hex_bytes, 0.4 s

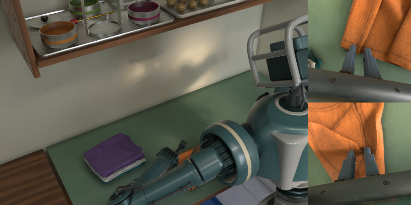R 344 1044 1061, -19 93 32, 48 37 -80, 18. L 25 1047 967, 5 84 54, 59 42 -70, 16. Base. Camera 1075, -2 59 80, 100 4 0

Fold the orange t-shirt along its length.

80581C6A85FE803800D598097FD69860B7F57EFD36800800800
